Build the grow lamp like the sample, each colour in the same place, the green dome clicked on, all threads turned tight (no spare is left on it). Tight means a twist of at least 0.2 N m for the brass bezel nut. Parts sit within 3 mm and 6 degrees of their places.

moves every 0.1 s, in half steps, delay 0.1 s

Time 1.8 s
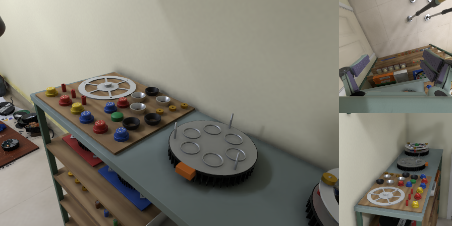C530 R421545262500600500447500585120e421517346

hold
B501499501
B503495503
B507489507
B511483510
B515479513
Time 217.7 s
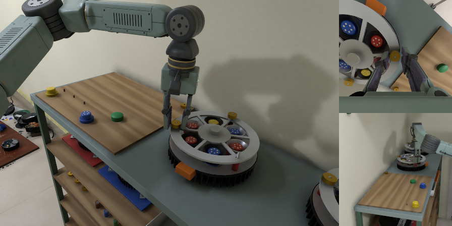C530 R510584383500600500400500509030e424530411

R500498500500386500500e498500500
R500500500500386500500e500506502
R500500500500386500500e500500500
R500500500500386500500e498496499
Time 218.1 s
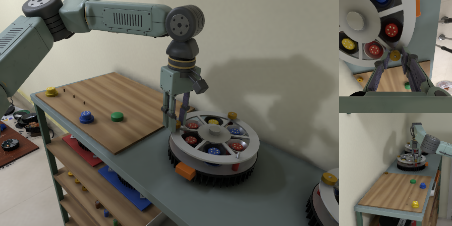C530 R510584383500600500426500433030e424530411

R500500500500386500500e500500500
R500500500500388500500e500500500
R500500500500386500500e501510504
R500500500502384500500
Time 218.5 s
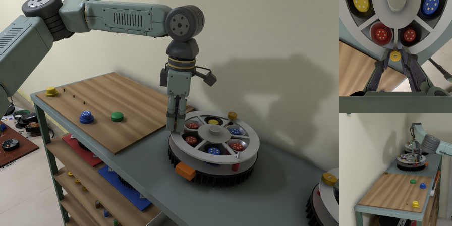C530 R510584383500600500499500400030e424530411

R500500500500386500500e500502500
R500500500500388500500e500500500
R500502500500388500500e500504502
R500500500500384500500e500494498
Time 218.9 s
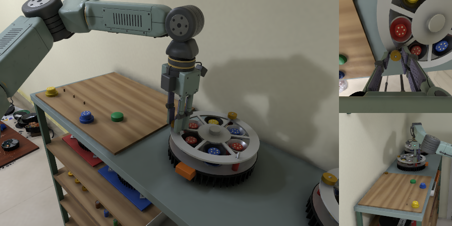C530 R510584383500600500573500431030e424530411

R500500498500386500500e500504502
R500500500500386500500e502500500
R500500500500388500500e500496498
R500500500500386500500e500502500
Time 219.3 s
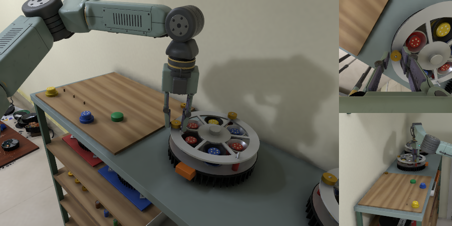C530 R510584383500600500600500508030e424530411

R500500500500388500500
R500500500500396500500e496476491
R500498500500432500500
R500500500500474500500
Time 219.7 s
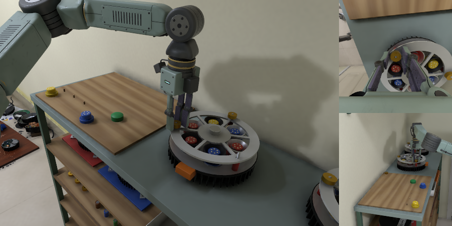C530 R510584383500600500566500575030e424527410

R500500502500496500500
hold
R500500500500508500492
R500500500500546500500
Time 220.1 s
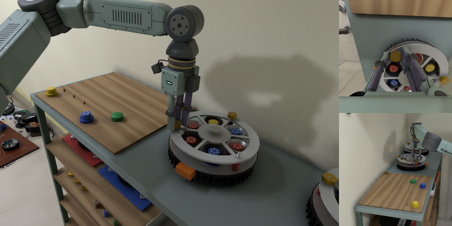C530 R510584383500600500563500578030e424526409

R500500500500588500500
R500500500500610500500
R500500498500612500500
R500500498500614500500e512544514
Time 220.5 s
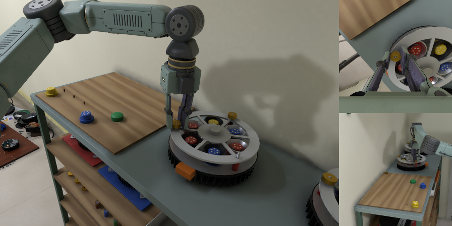C530 R510584383500600500596500527025e424531411

R500500498500616500497
R498500499500612500500
R498500499500612502500e502508501
R498500499500616502500e502502500
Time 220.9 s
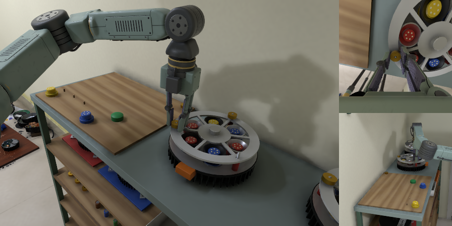C530 R510584383501600500585500448024e426539414

R498500499499616502500e502506501
R498500499498614500500e498498500
R498500499500614500500
R498500499500614500500e497488497
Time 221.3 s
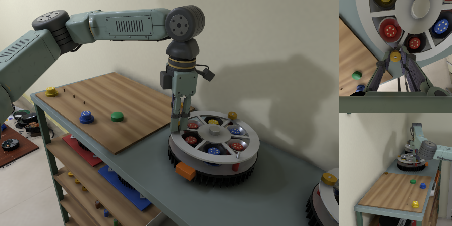C530 R510584383501600500519500402024e427539414

R498500499500614502500
R496500501500612502500e502502500
R496500501500612502500e498494499
R498500500500614502500
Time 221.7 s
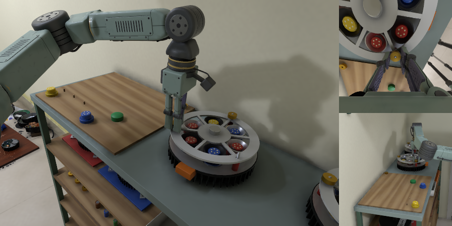C530 R510584383500600500441500420024e427539414

R498500500500614502500e500498500
R498500500500614500500e498500500
R498500500500612500500
R498500500500612502500e500498500
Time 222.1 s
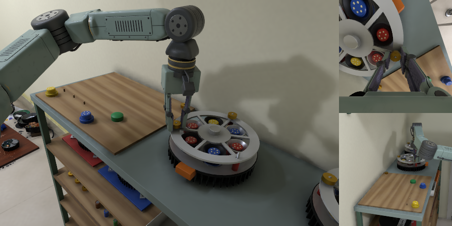C530 R510584383501600500401501489024e426539414

R498500500500614502500e500492498
R498500500500614500500e500502500
R498500500500614500500e500496498
R498500500500614500500
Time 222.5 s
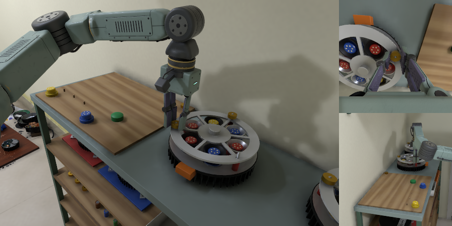C530 R510584383500600500432500573024e426539414

R500500500500612502500
R500500500500612502500
R500500500500600500506e505514503
R500500500500524500500e488468495
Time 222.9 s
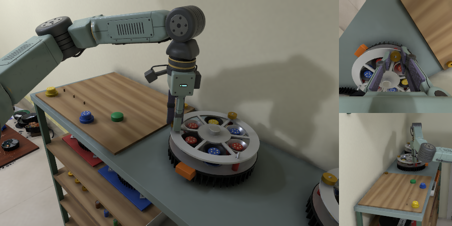C530 R510584383500600500503500600025e428543414

R500500500500440500500
R500500500500394500500
R500500500500386500500
R500500500500386500500e492476494
